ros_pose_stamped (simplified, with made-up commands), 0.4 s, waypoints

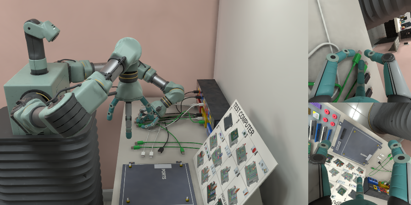R 388 -271 304, 0 0 -100, 0 100 0, 142, tips 0 -82 147, 71 41 147, -71 41 147. L 415 257 23, -77 -24 -59, -56 -18 81, 24, tips 0 22 147, 18 -11 147, -17 -5 144. Base. Camera 446 -1233 805, 2 91 -41, 100 -2 0
right_pose: {position: {x: 0.3884, y: -0.2711, z: 0.3038}, orientation: {x: 0.000, y: -1.000, z: 0.000, w: 0.001}}
right_gripper: {position: 0.1421}
right_thumb: {thumb_x: 0.0000, thumb_y: -0.0818, thumb_z: 0.1467}
right_index: {index_x: 0.0707, index_y: 0.0408, index_z: 0.1467}
right_middle: {middle_x: -0.0707, middle_y: 0.0408, middle_z: 0.1467}
left_pose: {position: {x: 0.4148, y: 0.2571, z: 0.0230}, orientation: {x: 0.719, y: -0.527, z: -0.270, w: 0.365}}
left_gripper: {position: 0.0244}
left_thumb: {thumb_x: 0.0000, thumb_y: 0.0217, thumb_z: 0.1469}
left_index: {index_x: 0.0185, index_y: -0.0106, index_z: 0.1466}
left_middle: {middle_x: -0.0170, middle_y: -0.0047, middle_z: 0.1440}
base: {forward: 0.0000, left: 0.0000, turn_left: 0.000}

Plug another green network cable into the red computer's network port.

right_pose: {position: {x: 0.3889, y: -0.2713, z: 0.3035}, orientation: {x: 0.000, y: -1.000, z: 0.000, w: 0.001}}
left_pose: {position: {x: 0.4146, y: 0.2592, z: 0.0244}, orientation: {x: 0.722, y: -0.522, z: -0.268, w: 0.366}}
left_gripper: {position: 0.0309}
left_index: {index_x: 0.0183, index_y: -0.0105, index_z: 0.1470}
left_middle: {middle_x: -0.0204, middle_y: -0.0184, middle_z: 0.1484}
base: {forward: 0.0001, left: -0.0001, turn_left: 0.000}
